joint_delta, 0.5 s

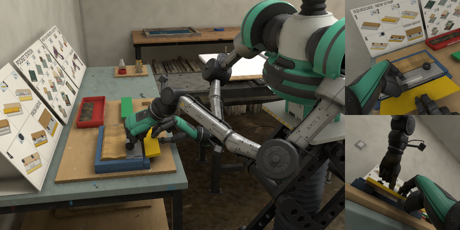R joints 30 47 -88 110 -77 -91 117, 434 -156 48, 94 -11 -34, 33 -9 94, 5, tips 15 36 124, 24 55 125, 7 56 125, -10 43 56, -22 42 51. L joints 40 6 -52 93 17 -69 60, 499 -134 65, -2 -42 -91, -99 10 -2, 1, tips 15 -35 124, 16 -57 126, 6 -45 65, -10 -42 58, -21 -41 53. Torso joints 323. Base. Camera 624 832 559, -22 -89 -40, -97 25 -1

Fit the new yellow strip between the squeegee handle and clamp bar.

R496488501474501503516495t502512496i498492497m499495499r500500500l500500500 L501499501497502501499499t501492498i501507498m500500500r500500500l500500500 B500500500
